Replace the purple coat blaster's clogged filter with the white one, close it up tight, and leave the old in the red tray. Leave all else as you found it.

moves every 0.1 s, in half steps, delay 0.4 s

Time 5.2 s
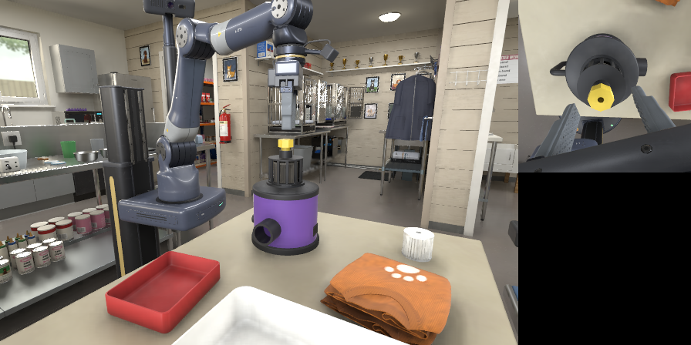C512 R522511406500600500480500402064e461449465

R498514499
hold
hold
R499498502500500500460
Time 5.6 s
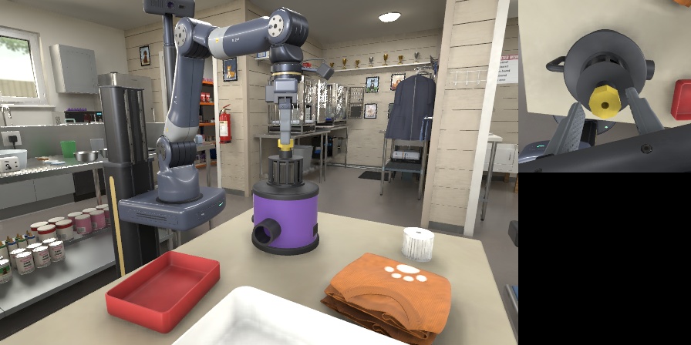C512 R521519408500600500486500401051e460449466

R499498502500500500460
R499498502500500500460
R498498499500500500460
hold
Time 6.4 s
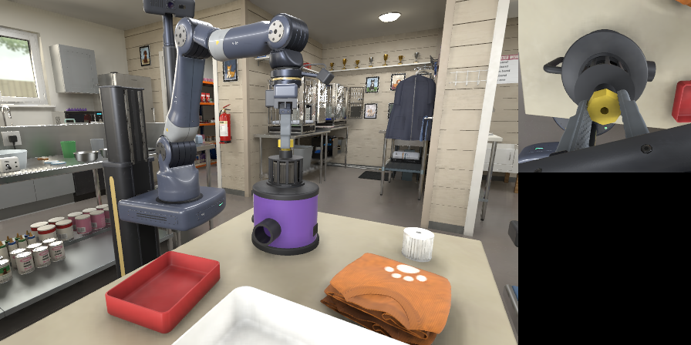C512 R521520407500600500486500401032e461449465

R497498501501406498500
R497498501501388498500
R497498501501388498500
R497498501501390498500
R499498502501390498500
R499498502503390499500
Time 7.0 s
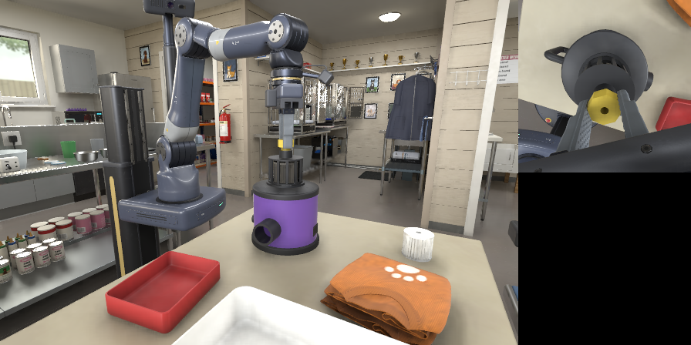C512 R521520407500600500541500409032e461449466

R499498502503388499500
R499498502503388499500
R497498501503388499500
R497498501503388499500
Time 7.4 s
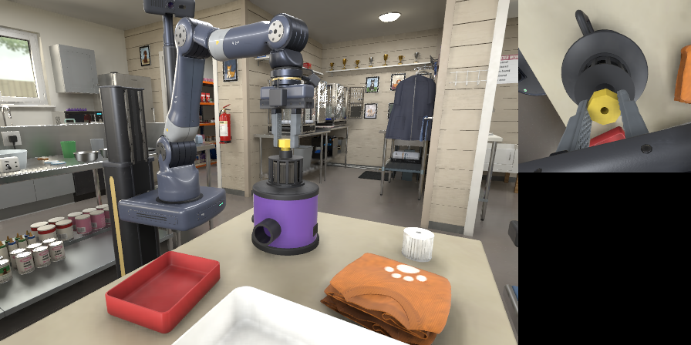C512 R521520407500600499591500459032e460449466

R497498501502390501500
R499498502502390501500
R499498502502388501500
R499498502502388501500
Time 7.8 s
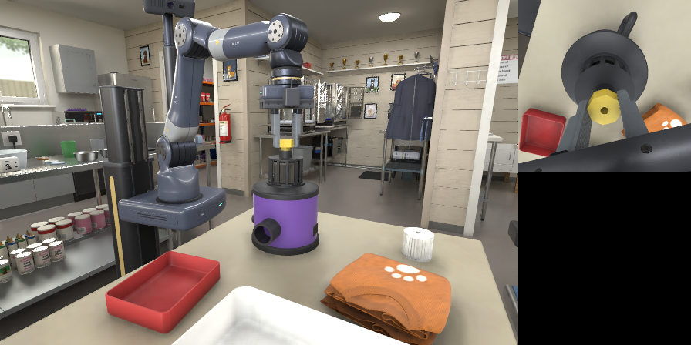C512 R521520407500600499591500541032e460449466

R499498502502388501500
R497498501502386501500
R497498501502388501500
R497496501502390501500
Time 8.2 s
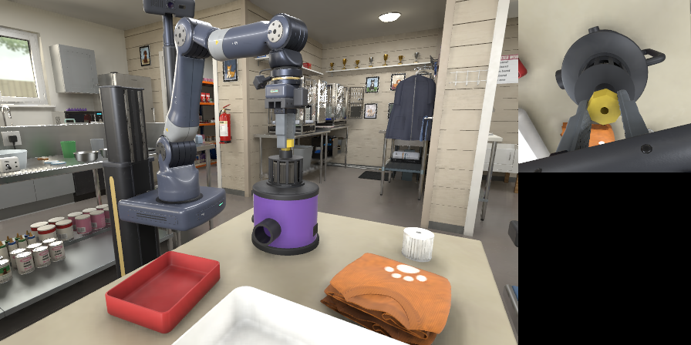C512 R521520407501600499532501595032e460449466

R497496501502388501500
R497496501502390501500
R497496501502388501500
R497494501499390502500
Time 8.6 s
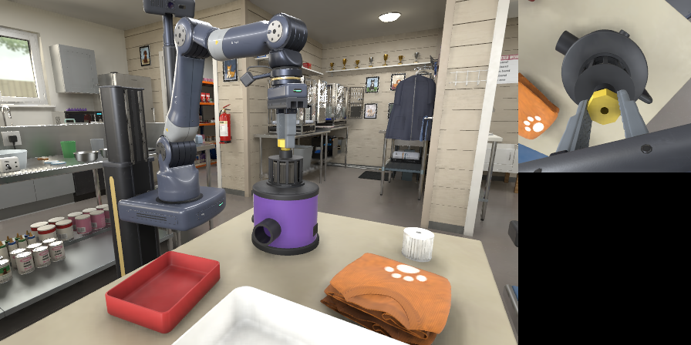C512 R521520407501600499450501586032e460449466

R497494501499390502500
R497494501500388500500
R497492501500394500500
R497492501500434500500
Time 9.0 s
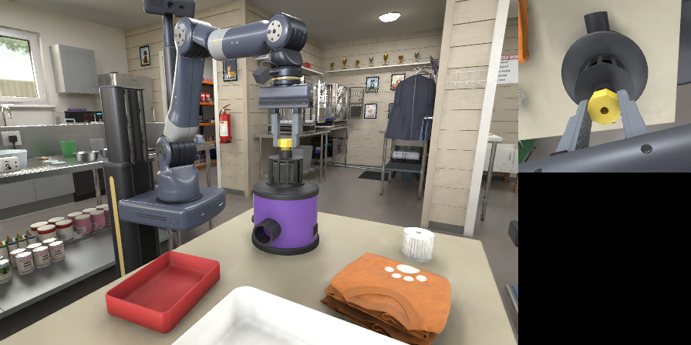C512 R521520407501600500401501510032e460449466

R499492502500478500500
hold
hold
R497492501500500500514
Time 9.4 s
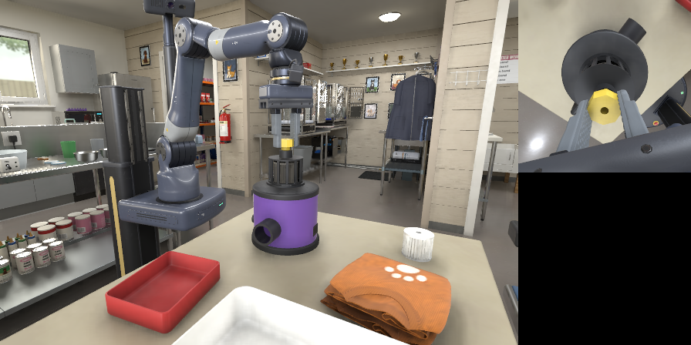C512 R521520407500600500416500446032e460449466

hold
hold
hold
R500502500500508500500
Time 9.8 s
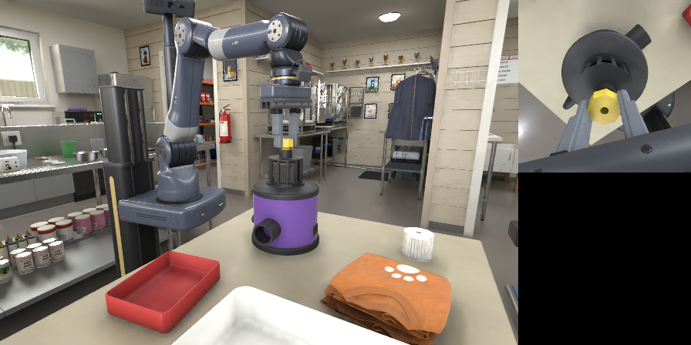C512 R521520407500600500418500442032e460449466

R500504500499548502500
R499506502499590502500
R499504502500610500500
R497500501500614500500
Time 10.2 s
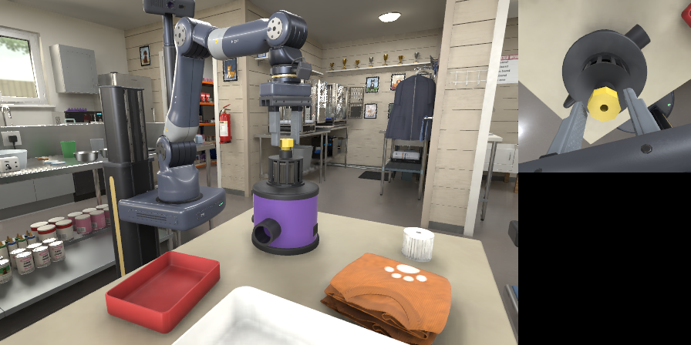C512 R521519407500600500418500443046e460449466

R498498499500614500500
R498498499500612500500
R499500502500612500500
R499500502500614500500
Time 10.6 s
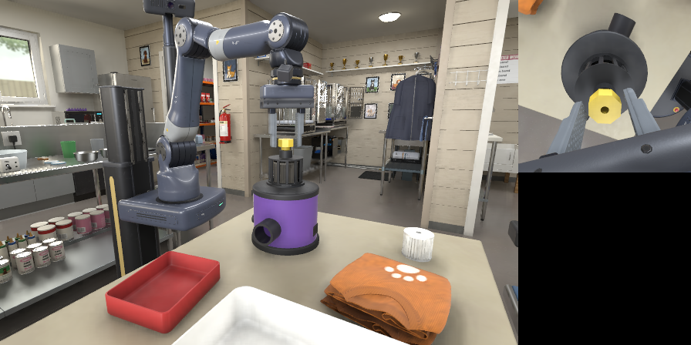C512 R521520407500600500400500506046e460449466

R499498502500614500500
R498498499500612500500
R498498499500614500500
R497500501502614501500
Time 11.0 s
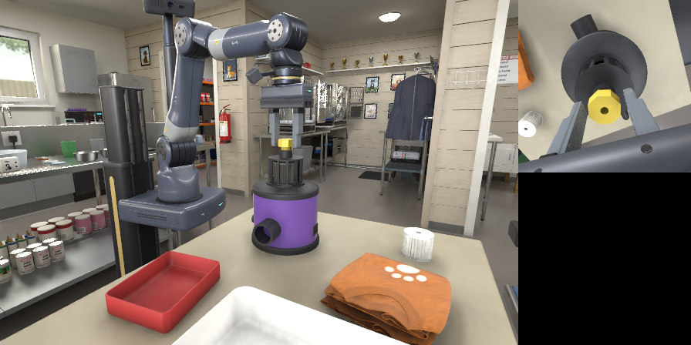C512 R521520407500600500440500580046e460449466

R499500502502614501500
R500500500499614502500
R498498499499614502500
R497498501500614500500
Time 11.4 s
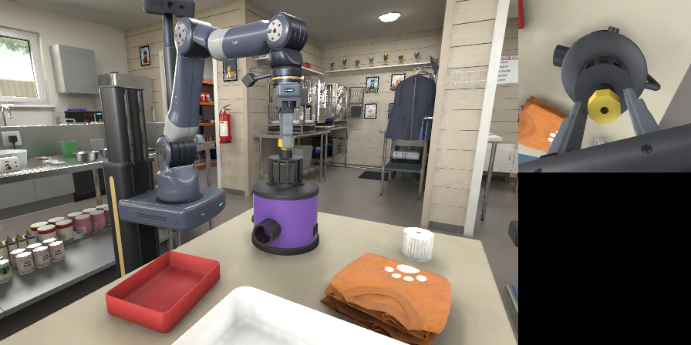C512 R521520407500600500520500598046e460449466

R499498502500614500500
R500500500500616500500
R498500499500612500500
R497498501500614500500
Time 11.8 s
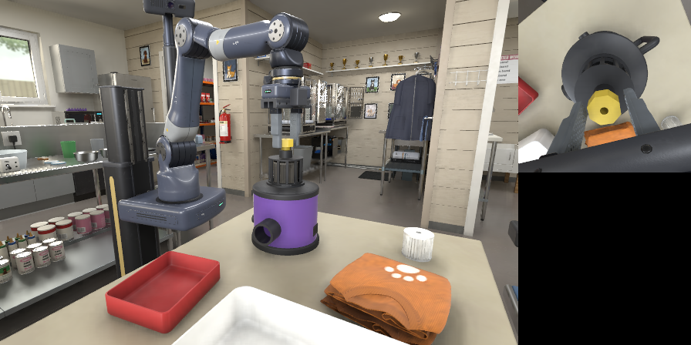C512 R521520407500600500587500550046e461449465

R499498502499612502500
R500500500499606502460
R500500500500566500460
R497498501498522499460
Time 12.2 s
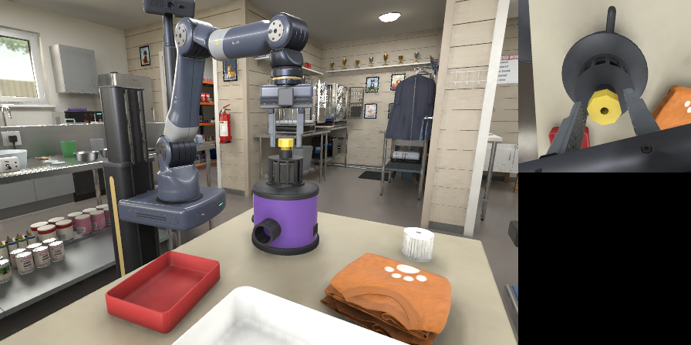C512 R521520407500600500594500466046e460449465

R497498501498504499467
R497498501500492500500
R497498501500450500500
R497498501501408498500
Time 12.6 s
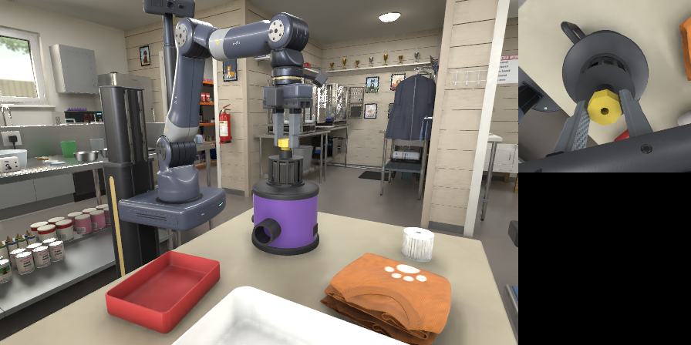C512 R521520407500600500557500418033e461449465

R497498501501390498500
R497498501501388498500
R498498499501388498500
R498498499501386498500
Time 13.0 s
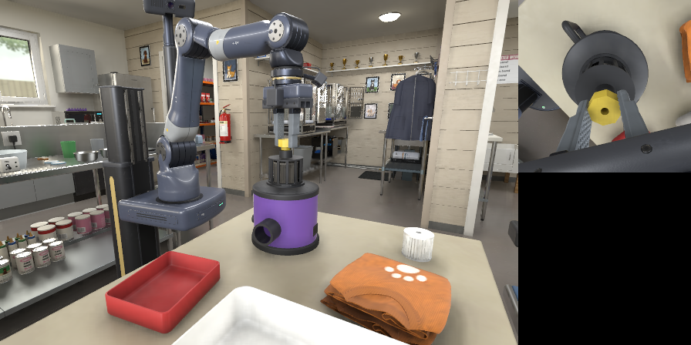C512 R521520407500600500582500443032e461449465

R500498500501388498500
R500498500501386498500
R500498500503384499500
R500498500503386499500
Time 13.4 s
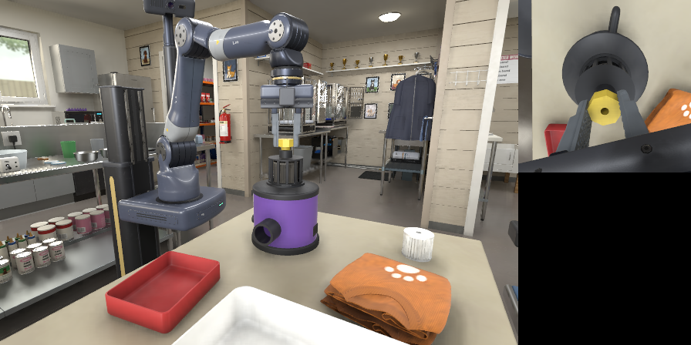C512 R521520407500600499599501514032e461449466

R500498500503386499500
R499498502503384499500
R499498502503384499500
R499498502503386499500
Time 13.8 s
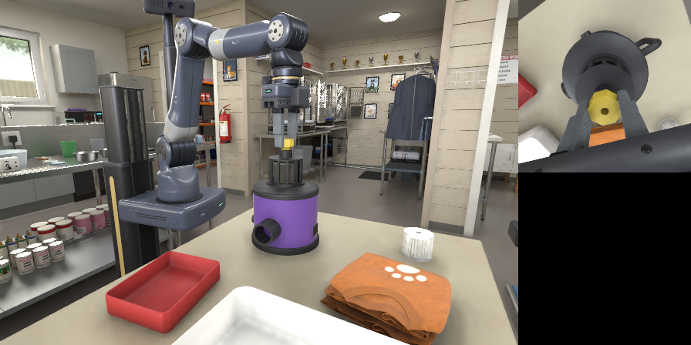C512 R521520407500600499555501583032e460449466

R499496502503386499500
R499496502502386501500
R499496502502386501500
R499494502502388501500
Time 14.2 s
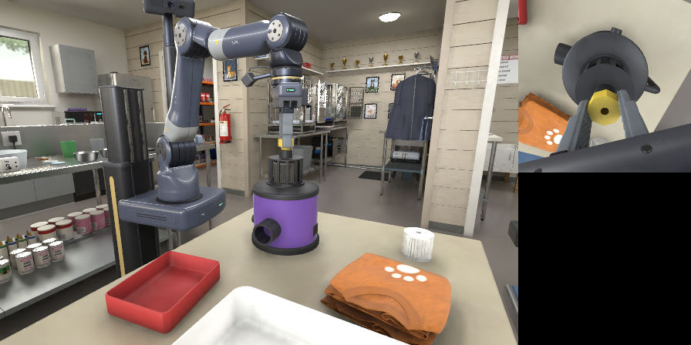C512 R521520407500600499472501596032e460449466

R499494502502386501500
R499494502502386501500
R499494502502386501500
R498492504502394501500
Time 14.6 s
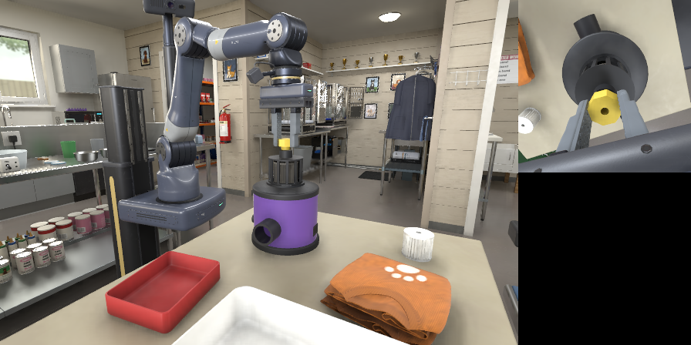C512 R521520407501600499409501542032e460449466

R498492504502434501500
hold
hold
hold
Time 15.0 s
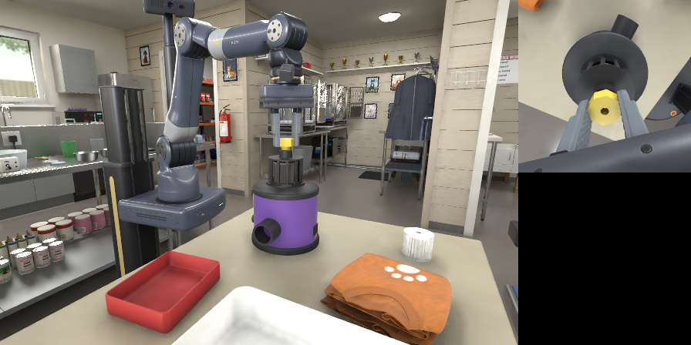C512 R521520407501600500409501460032e460449466

R496492503502500501514
hold
hold
R500502500
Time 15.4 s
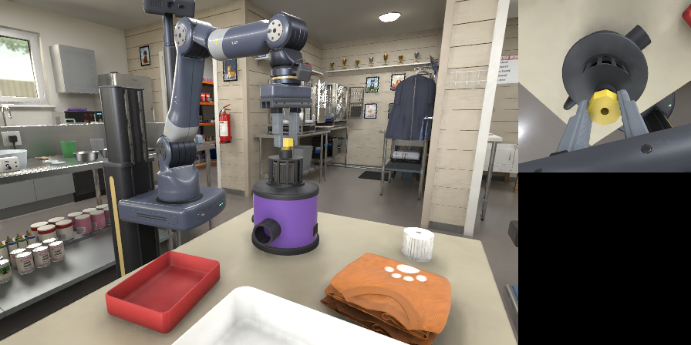C512 R521520407501600500418500443032e460449466

R500502500499526502500
R498504499499570502500
R497504501500602500500
R499502502500614500500
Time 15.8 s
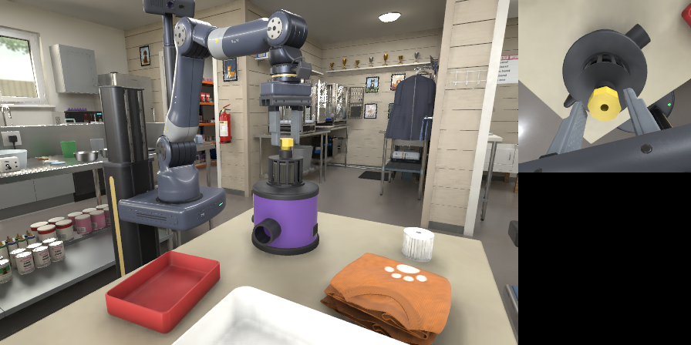C512 R521519408500600500418501443046e460449465

R500500500500614500500
R498500499500612500500
R497498501499614502500
R499498502499614502500
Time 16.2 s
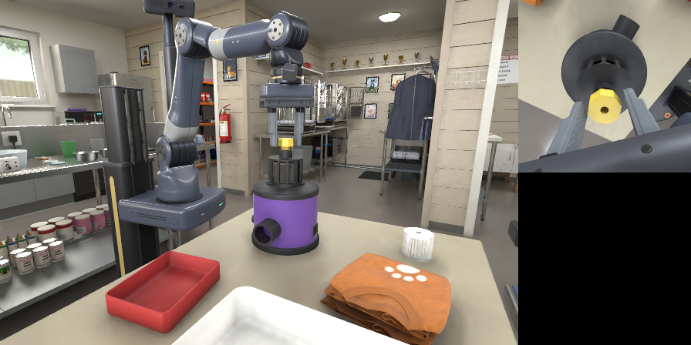C512 R521520407500600500400500496046e460449465

R500498500500612500500
R498500499500614500500
R497500501500614500500
R499498502500612500500
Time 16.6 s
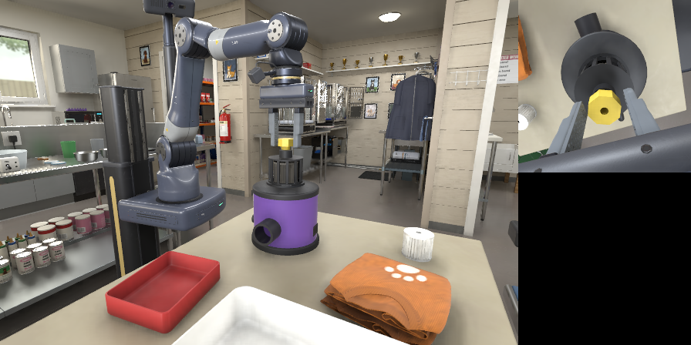C512 R521520408500600500431500572046e461449466

R500498500500614500500
R498500499500612500500
R497500501500612500500
R499498502499612502500
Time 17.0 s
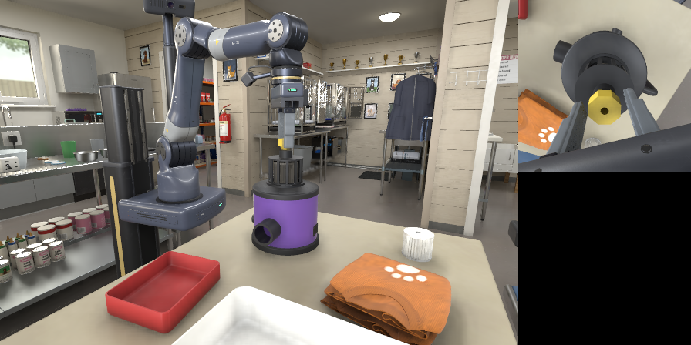C512 R521520407500600500510500600046e460449466

R499498502499612502500
R500498500500614500500
R498498499500614500500
R498500499500614500500
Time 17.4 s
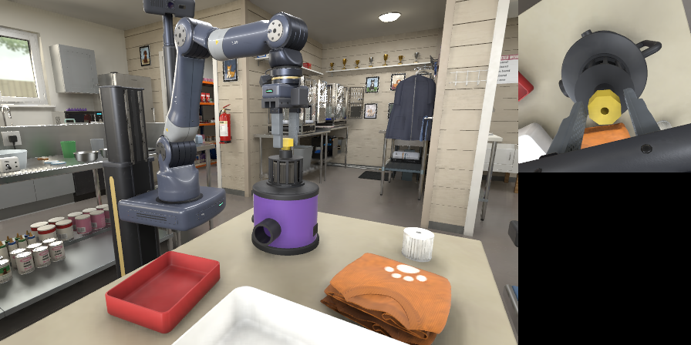C512 R521520407500600500581500558046e460449466

R497500501500612500500
R499500502500616500500
R499498502500590500460
R500498500500544500460
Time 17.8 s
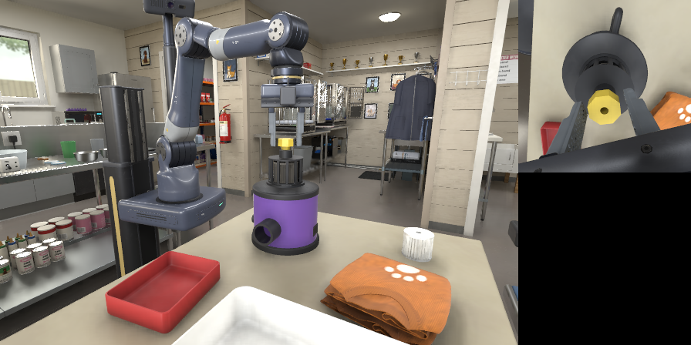C512 R521519407500600500597500477046e461449465

R498498499500510500460
R498500499500500500466
R497500501
hold
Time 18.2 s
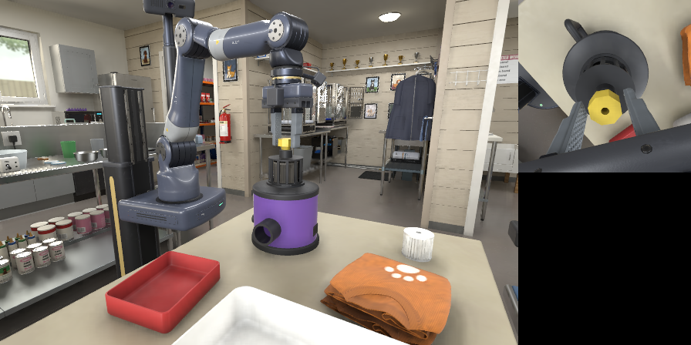C512 R521520408500600500558500419039e461449465

R497500501500474500500
R497500501500428500500
R497500501500398500500
R497500501501388498500
R498500499501386498500
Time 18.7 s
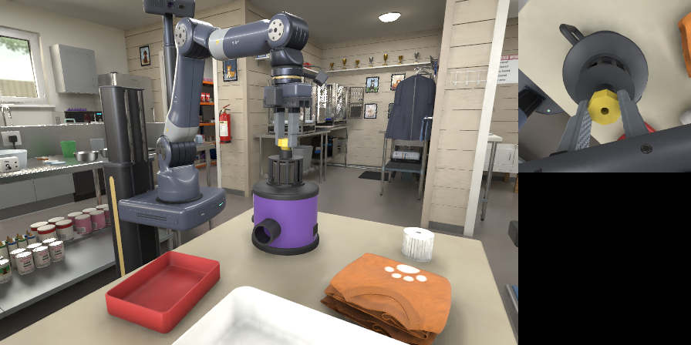C512 R521519407500600500559500419032e461449465

R498500499501388498500
R498500499501384498500
R500500500501386498500
R500500500501388498500
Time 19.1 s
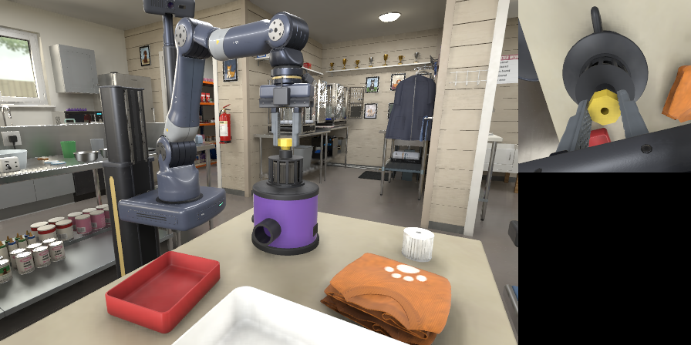C512 R521519408500600500598500481032e461449465

R500500500501386498500
R500500500503386499500
R500500500503386499500
R500500500503384499500
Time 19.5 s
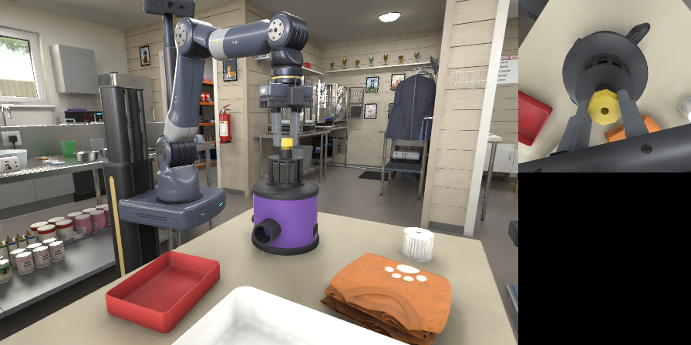C512 R521519407499600499579501562032e460449466

R499498502503384499500
R499498502503388499500
R499498502503388499500
R499498502502386501500
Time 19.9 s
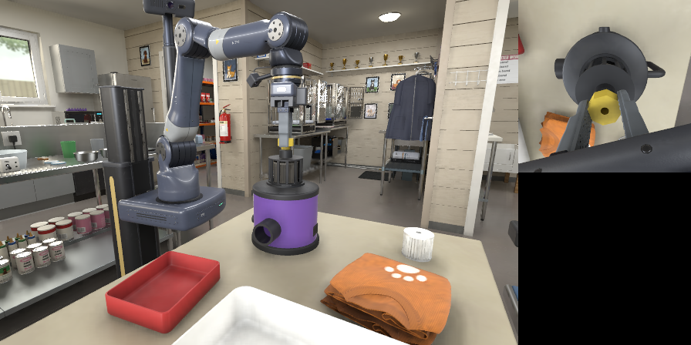C512 R521519407500600499504501600032e460449466

R499496502502386501500
R499496502502384501500
R499496502502384501500
R498494504502386501500
